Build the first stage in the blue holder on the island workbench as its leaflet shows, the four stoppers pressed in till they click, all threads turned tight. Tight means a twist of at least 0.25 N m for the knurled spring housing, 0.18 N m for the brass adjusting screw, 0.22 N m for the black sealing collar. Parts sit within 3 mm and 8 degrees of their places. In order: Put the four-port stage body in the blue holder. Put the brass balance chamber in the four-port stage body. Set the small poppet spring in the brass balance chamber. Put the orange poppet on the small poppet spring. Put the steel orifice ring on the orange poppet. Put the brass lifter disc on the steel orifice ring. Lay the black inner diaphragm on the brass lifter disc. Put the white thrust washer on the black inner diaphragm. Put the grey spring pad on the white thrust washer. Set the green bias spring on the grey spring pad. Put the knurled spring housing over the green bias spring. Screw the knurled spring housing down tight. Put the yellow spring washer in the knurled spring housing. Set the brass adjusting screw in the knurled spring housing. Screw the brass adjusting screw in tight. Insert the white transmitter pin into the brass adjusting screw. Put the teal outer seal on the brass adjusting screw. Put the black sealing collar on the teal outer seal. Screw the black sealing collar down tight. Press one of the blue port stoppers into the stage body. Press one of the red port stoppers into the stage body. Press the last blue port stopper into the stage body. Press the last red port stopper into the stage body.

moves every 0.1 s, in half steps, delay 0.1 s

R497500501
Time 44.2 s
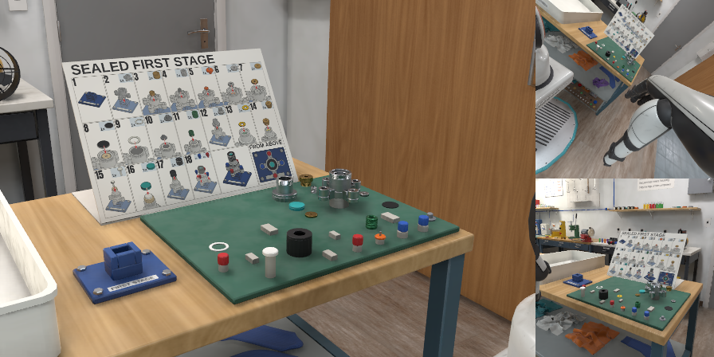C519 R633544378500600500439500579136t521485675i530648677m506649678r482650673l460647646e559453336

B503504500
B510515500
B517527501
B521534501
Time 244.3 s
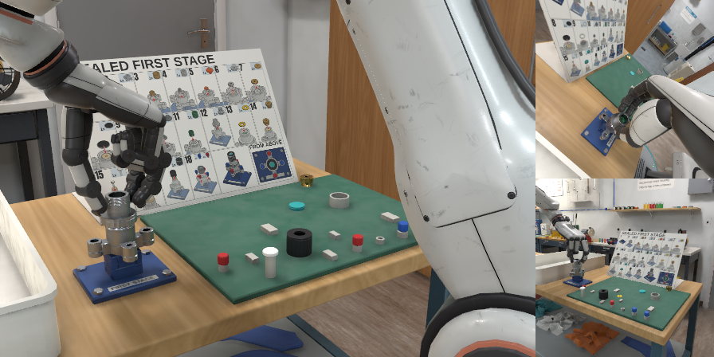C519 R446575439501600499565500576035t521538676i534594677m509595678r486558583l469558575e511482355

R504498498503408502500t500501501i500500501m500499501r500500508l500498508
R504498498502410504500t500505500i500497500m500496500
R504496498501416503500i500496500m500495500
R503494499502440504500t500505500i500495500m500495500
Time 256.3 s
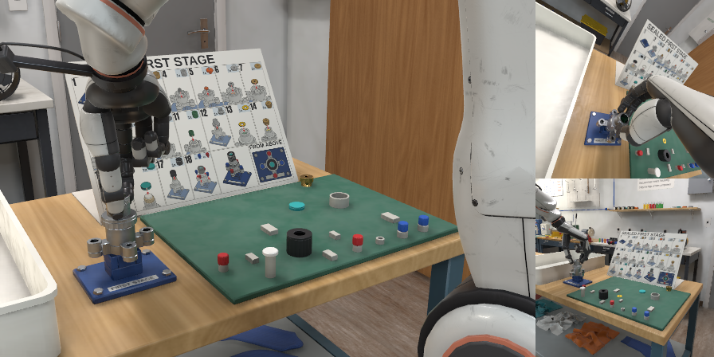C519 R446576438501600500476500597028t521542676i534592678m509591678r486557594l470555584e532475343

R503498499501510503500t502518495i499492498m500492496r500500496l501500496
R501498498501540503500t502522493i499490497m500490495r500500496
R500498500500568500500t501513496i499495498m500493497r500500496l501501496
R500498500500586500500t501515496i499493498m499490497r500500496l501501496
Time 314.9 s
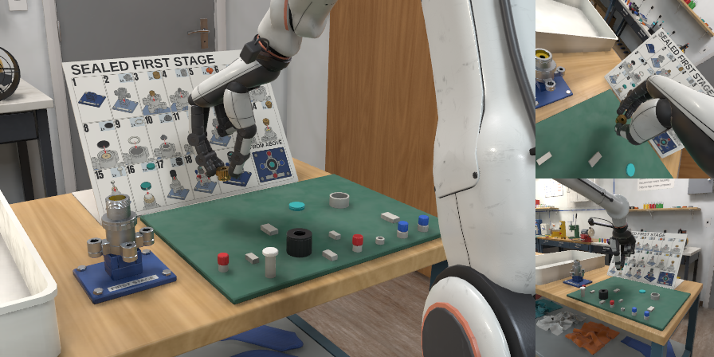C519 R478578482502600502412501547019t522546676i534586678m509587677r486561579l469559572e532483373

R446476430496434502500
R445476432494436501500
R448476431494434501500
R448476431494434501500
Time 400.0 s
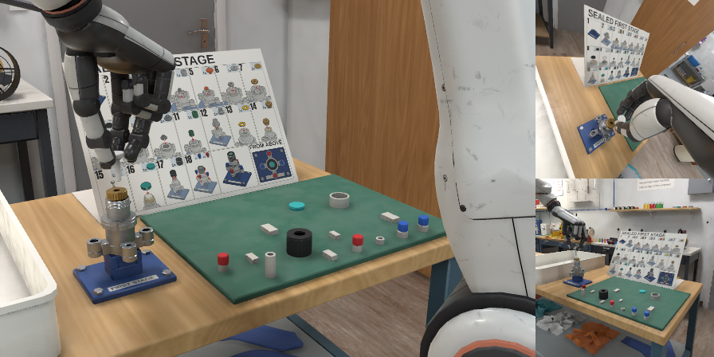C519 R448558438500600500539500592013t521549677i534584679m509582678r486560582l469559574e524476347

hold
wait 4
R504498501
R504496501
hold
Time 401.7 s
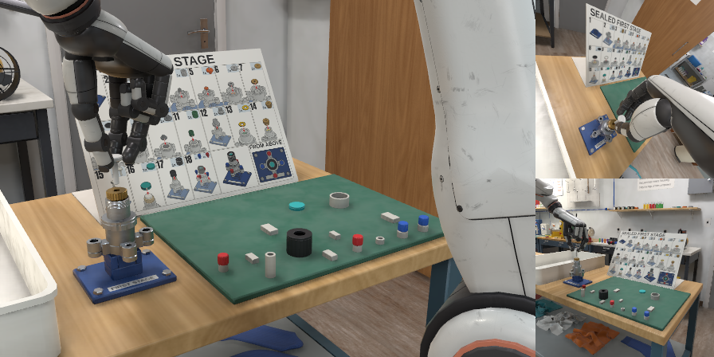C519 R446560439500600500538500592013t521549677i534584679m509582678r486560582l469559574e523477348

R503504499
R503502499
R503504499
R503504499
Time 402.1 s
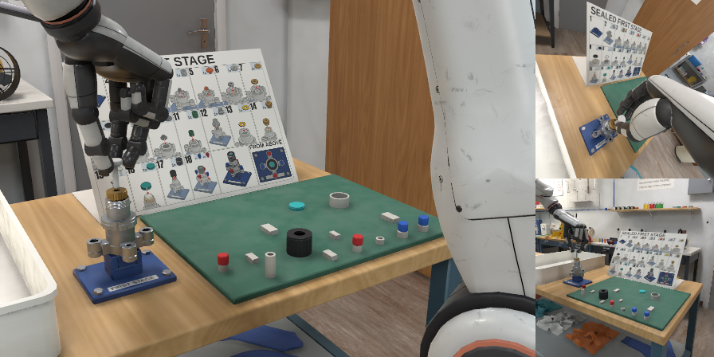C519 R446561439500600500538500592013t521549677i534584679m509582678r486560582l469559574e522477348

R503506499
R503506499
R503508499
R503508499
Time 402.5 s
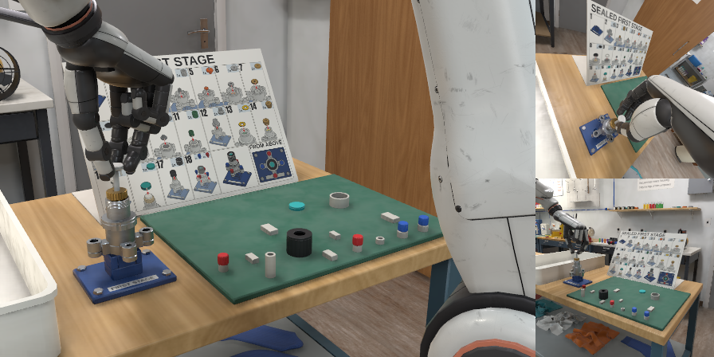C519 R446563439500600500538500592013t521549677i534584679m509582678r486560582l469559574e522477348

R503508499
R503508499
R504508498
R503508499
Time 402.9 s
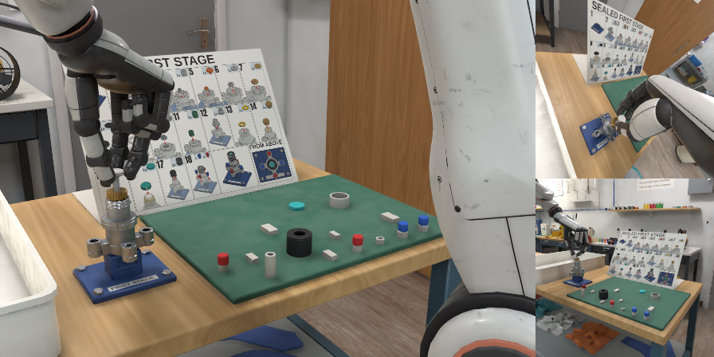C519 R447565439500600500538500592013t521549677i534584679m509582678r486560582l469559574e522477348

R501508498
R503508499
R503508499
R503508499
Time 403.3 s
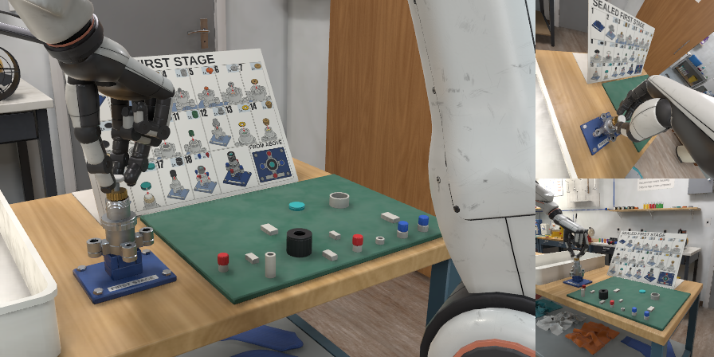C519 R447567439500600500538500592013t521549677i534584679m509582678r486560582l469559574e522477348

R503510499
hold
R503498499
hold
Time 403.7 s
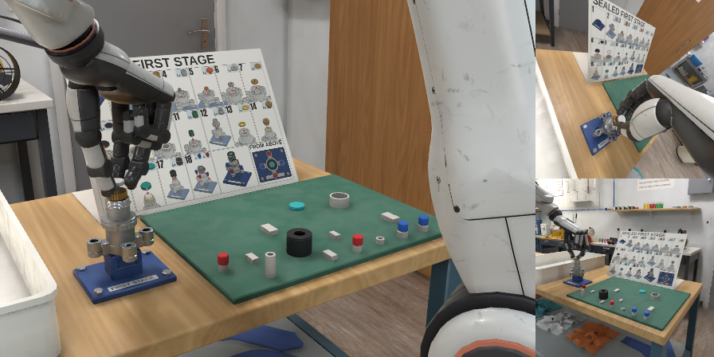C519 R447568439500600500538500592013t521548677i534584678m509582678r486560582l469559574e521477349

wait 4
Rt500505498i500497499m500498499
Rt500501500i500499500m500499500
Rt500499500i500501500m500501500
Rt500499500i500502500m500502500
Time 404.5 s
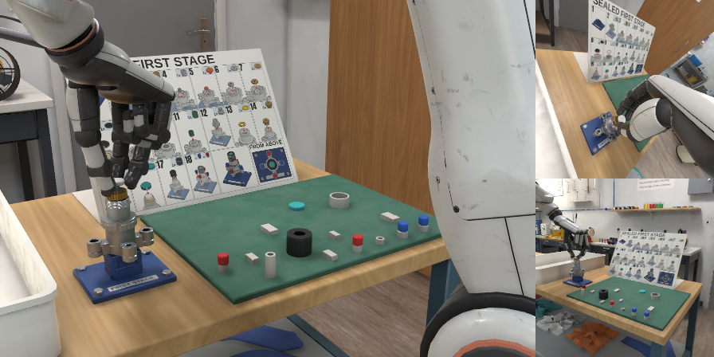C519 R447568439500600500538500592014t521547677i534584679m509582678r486560582l469559574e521477349

Rt500499500i500503500m500503500
Rt500498500i500503500m500503500
Rt500495500i500506500m500506500r500499502l500499502
Rt500492500i500508500m500509500r500499503l500500504
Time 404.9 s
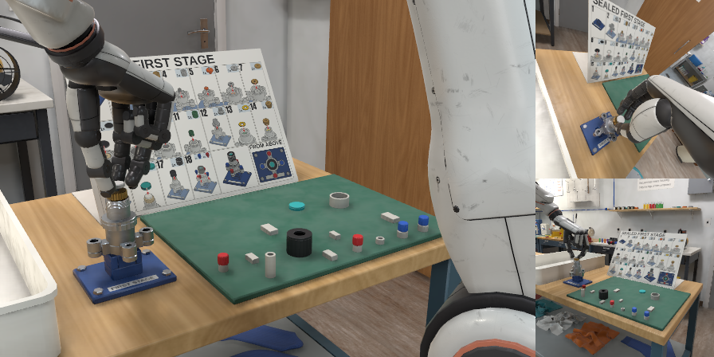C519 R447568439500600500538500592020t521545677i534587679m509585678r486559582l469559574e521477349

Rr501496505l500499505
Rr501497505l500500505
Rr500498505l500499503
Rt500500499i500500499l500500502
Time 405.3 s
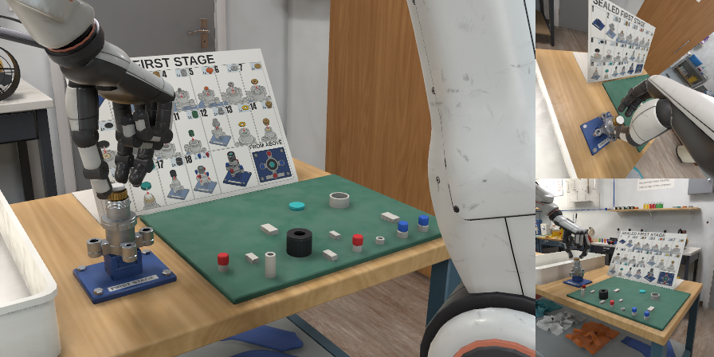C519 R447568439500600500538500592034t521539677i534595679m509594678r486556587l469558579e521477349

R503496499r500500503l501500502
R503484499r500501502l501500502
R504472498r500501502
R511472495r500501502l500499501
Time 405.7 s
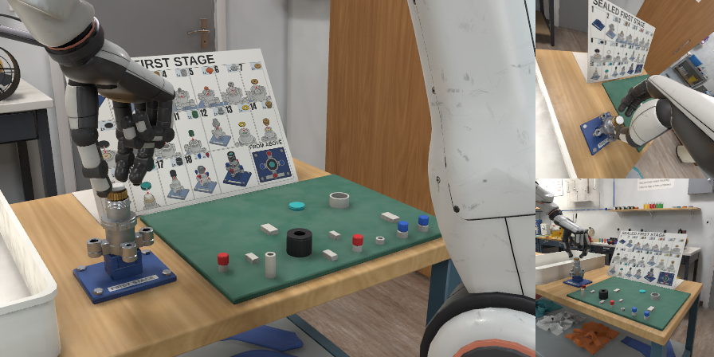C519 R447567439500600500538500592034t521539676i534594678m509594678r486556591l469557582e522477348

R516478494l500499501
R513488495
Rl501499501
hold
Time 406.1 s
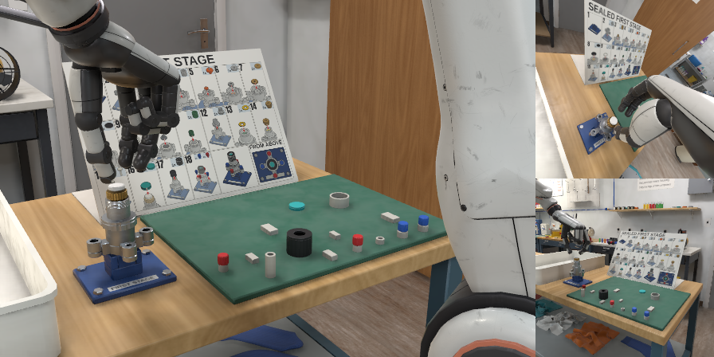C519 R449563438500600500538500592034t521539676i534594678m509594678r486557593l469556583e524476347

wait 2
Rt500493502i499509503m499494496
Rt500476503i496527504m498476477
Rt500459501i495542501m499471454
Rt501456498i491541496m501478442
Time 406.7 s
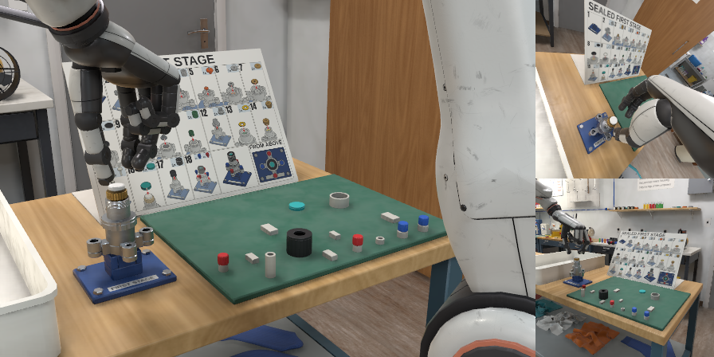C519 R449563438500600500538500592044t521530678i533606681m507583670r486557593l470556584e524476347

Rt501469496i492526495m502492455
Rt500486497i493511497m501500478
Rm500500492
Rm500500497
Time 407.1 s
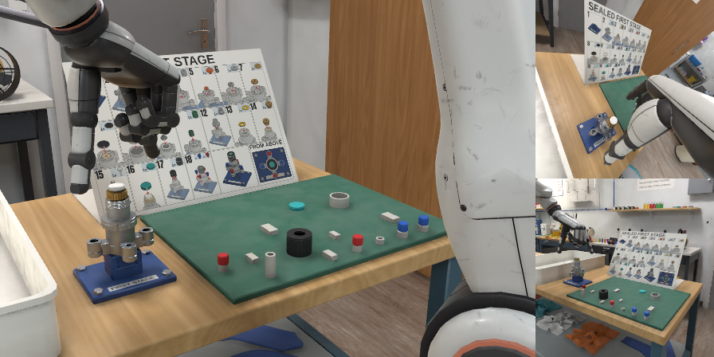C519 R449563438500600500538500592098t522485676i523647677m509562608r486557593l470556584e524476347

hold
hold
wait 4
R513490509t500508501i500490502
R524488521t500514501i500484502
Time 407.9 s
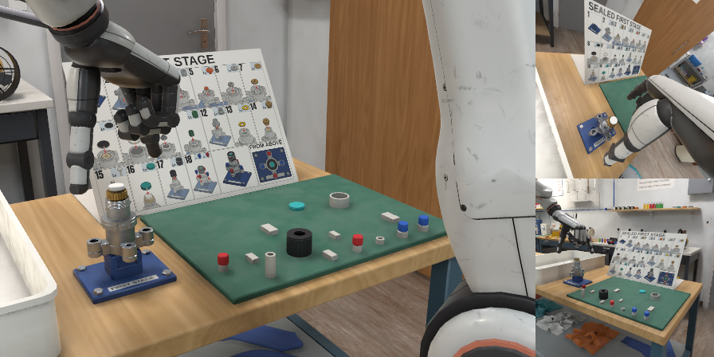C519 R449563438500600500538500592099t521485675i521648676m509562606r486557593l470556584e524476347

R545502540500502500500t500515501i500484501
R562522554t500512500i500488500
R573534564t500513500i500488500
R573538566t500513500i500487500
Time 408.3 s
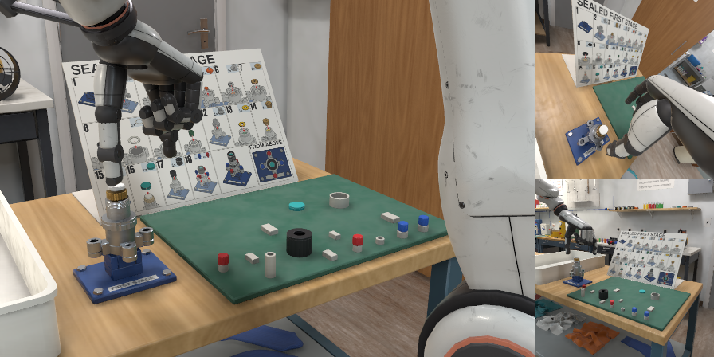C519 R457564446500600499539501592073t521501677i521629678m509562605r486557593l470556584e526476348

R572538565503502499500t500513500i500488500
R575540565t500511499i500488492
R573538564503502499500t500509495i500488485
R573540564t500509489i502488480
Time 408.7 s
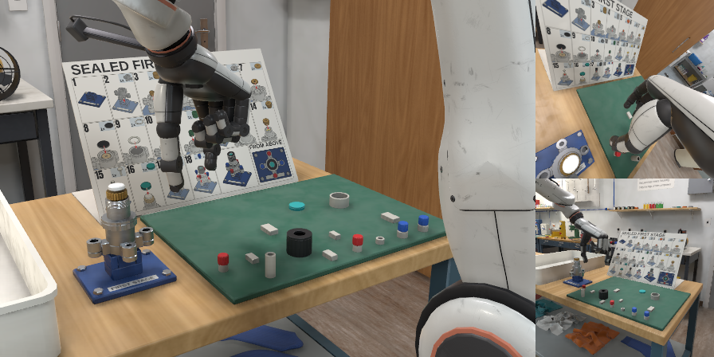C519 R473572460500600499540501592048t521517676i521612676m509562605r486557593l470556584e528477352

R573540566503502499500t501509483i502490486
R573538566t500504491i501497494
R573538566503502499500t501504490i501497499
R575540565t501505494i500497500
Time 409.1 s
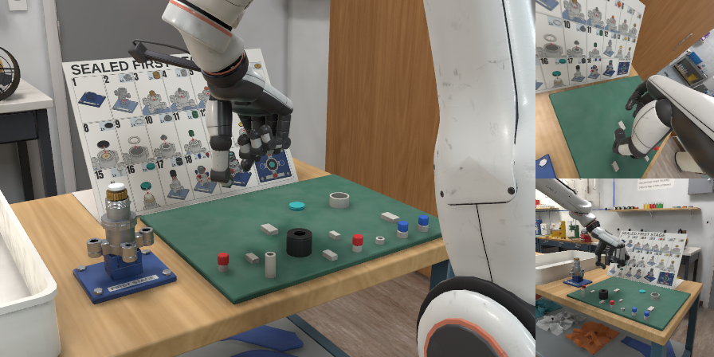C519 R488581474500600499540501592030t522529661i524598656m509562605r486557593l470556584e528478359

R573540564
R572538565503502499500t501504498
R569538563
R563540557506502499500
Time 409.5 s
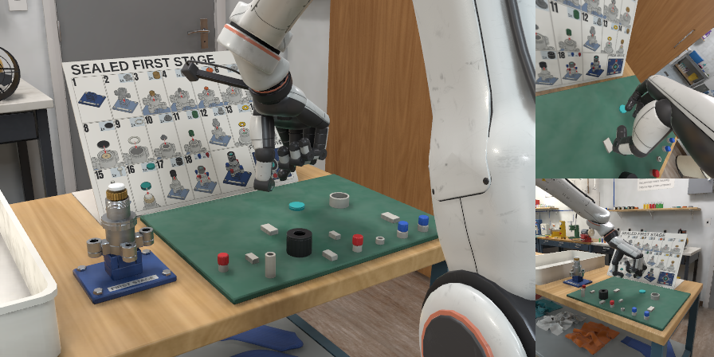C519 R504590489500600498541502591024t523534655i524596656m509562605r486557593l470556584e528482369

R549540542t500501500
R528532523503502499500t500503499i500497499m500500498r500501498l500500499
R513518509t500502500i500499500m500500501r499500500l500500501
Rt500502500i500498500m500501500l501500500
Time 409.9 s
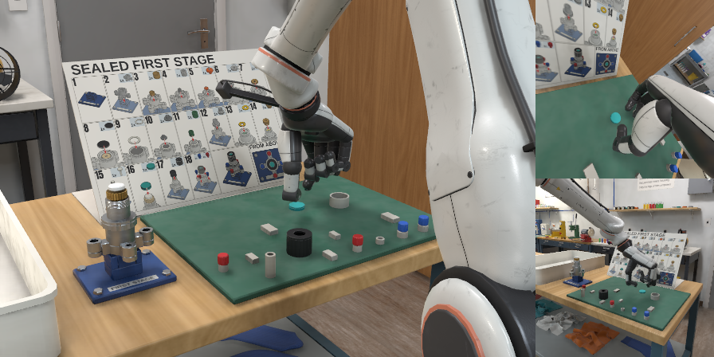C519 R514599498500600499542501591021t524536655i524595656m509562605r486557593l470556584e529486378

Ri500501500m500500501r500500501l500500501
Ri500501500
hold
hold
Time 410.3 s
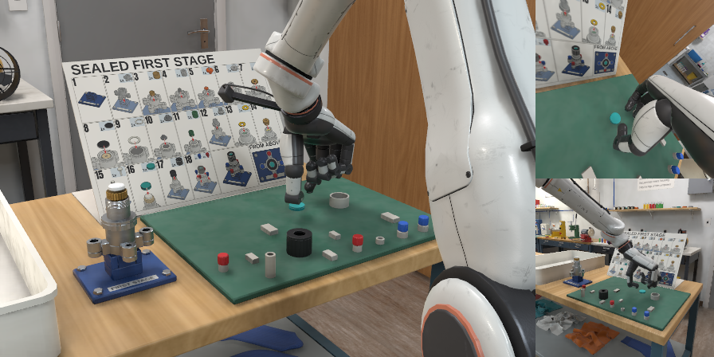C519 R515599499500600500542500591019t524538655i524595656m509562605r486557593l470556585e529486378

hold
hold
R499498497
R498498496
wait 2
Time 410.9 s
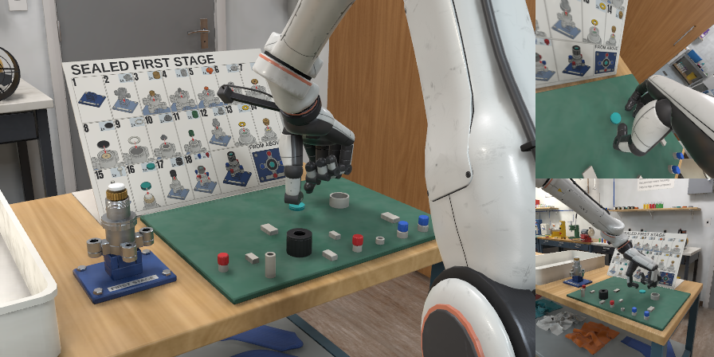C519 R514599498500600500542500591019t524538655i524595656m509562605r486557594l469556585e529486378

hold
R489506502
R481516504
R486522503
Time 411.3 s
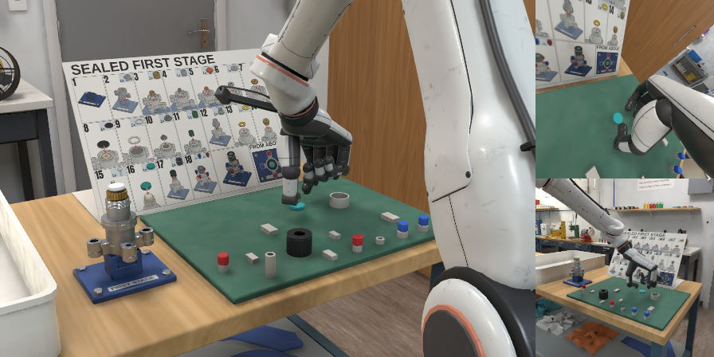C519 R512600499500600500542500591019t524538655i524595656m509562605r486557594l469556585e529486378

R497516501
R501508498
hold
hold
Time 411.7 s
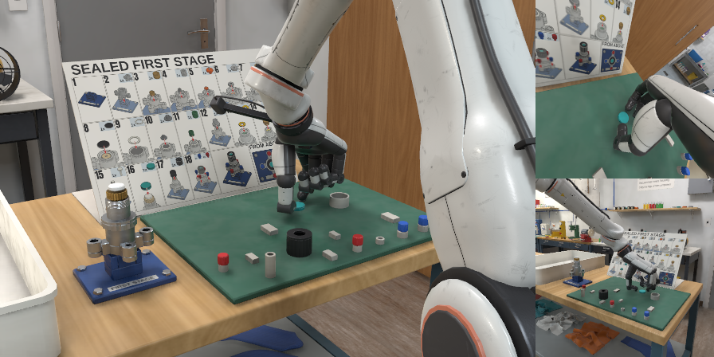C519 R511604499500600500542500591019t524538655i524595656m509562605r486557594l469556585e528488381

hold
Rt501505500i501495500
hold
Ri500495500
Rt500502500i500495500
Ri500495500
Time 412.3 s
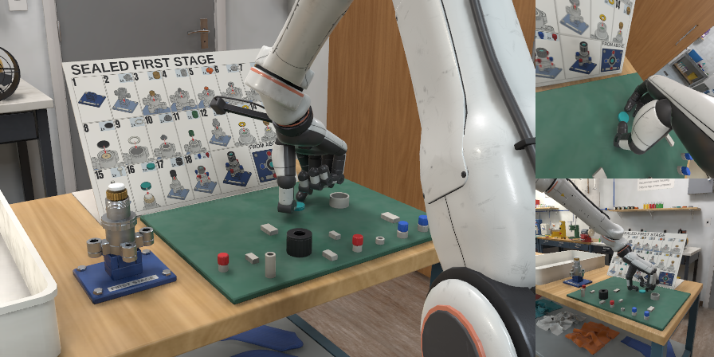C519 R511604499500600500542500591012t525543655i525590656m509562605r486557594l469556585e528488381

Rt500502500i501495500
Rt500503500i501495500
Rt500499500i500499500
Rt500501498i500497498m500500499r500500499l501500499
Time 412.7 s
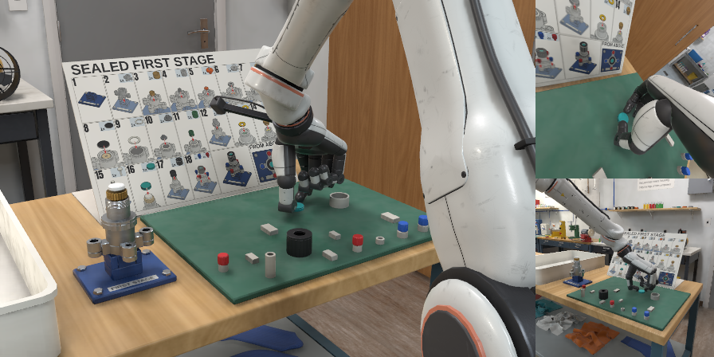C519 R511604499500600500542500591009t525544655i525587657m509562605r486557594l469556585e528488380

Rt500503498i500497498m500500495r500500496l501501496
hold
Rt500505499i500496499m500500495r500500496l501501496
Ri501496499m500500496r500500496l500501497
Rm500500496r500500496l500501497
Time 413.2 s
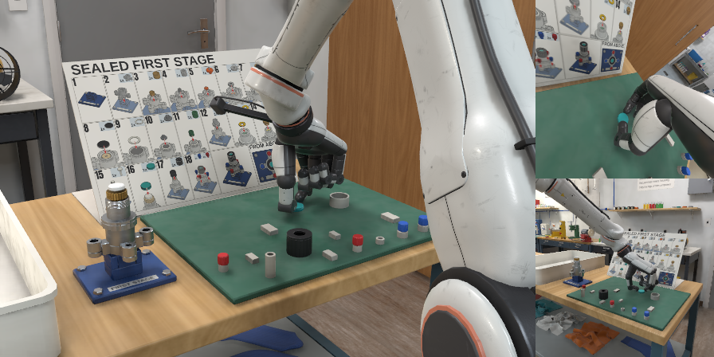C519 R511604499500600500542500591009t524543655i525586657m509562600r486557589l470557581e528488381

Ri501496498m500500496r500501496l500501497
R496490495m500500496r500501496l500501497
R491476489
R475462473m500501497r499502498l500500498
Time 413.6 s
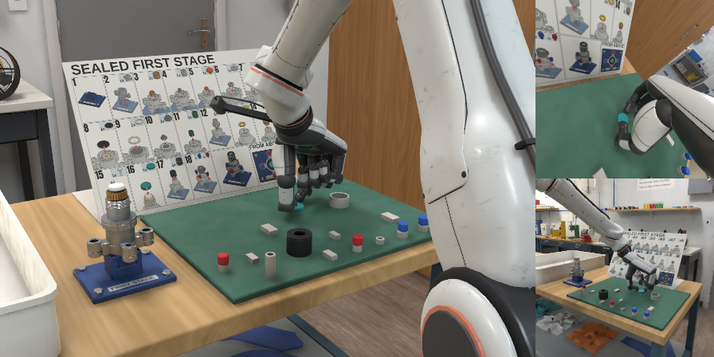C519 R511603499500600500542500591009t524543655i525586657m509562595r486558584l470558576e528488380

R456458454500498500500
R442456439
R435458435500498500500t501505498r500501499
R432458433
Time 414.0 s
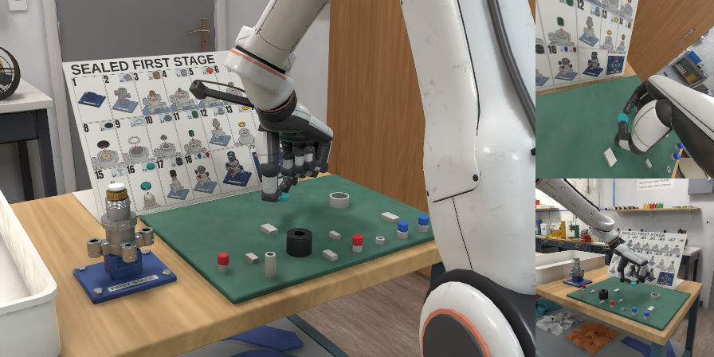C519 R503595490500600500542499591010t524543655i525586657m509563592r486559582l469558575e527483372

R430460431
R430460429497498501500
R432460430
R433458431
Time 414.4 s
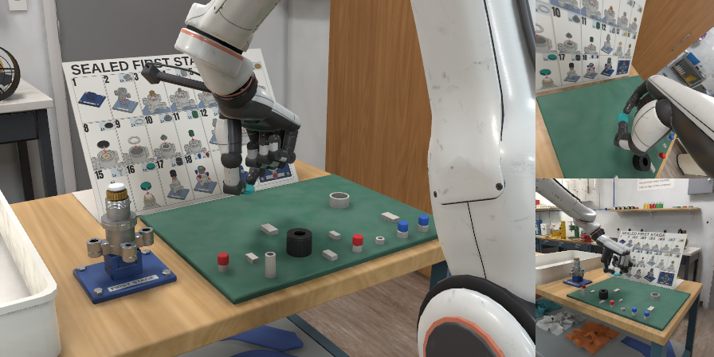C519 R488587476500600501541498591010t525543655i525586657m509563592r486560582l469558574e526479361

R432460430497498501500
R430460431
R432460433
R430460431496498502500
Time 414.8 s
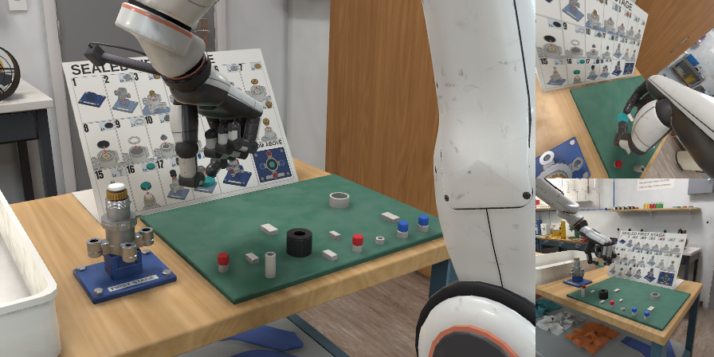C519 R473578462501600502540498592010t525543655i525586657m509563592r486560582l469558574e526477353

R432460430
R434462434497498501500
R434464434
R444476443497498501500
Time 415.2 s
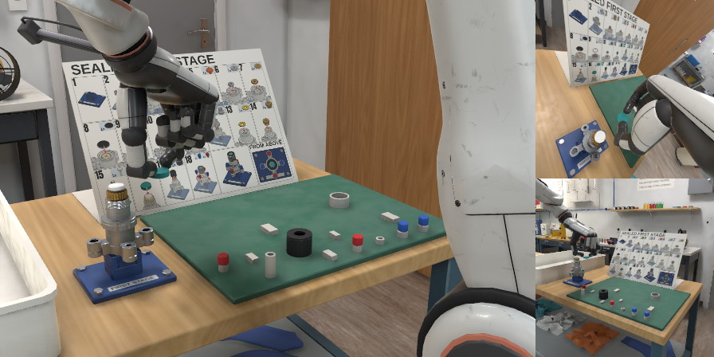C519 R458570447500600502539498592010t525543655i525586657m509563592r486560582l469558574e525476348

R461492462
R478504478
hold
R499500497
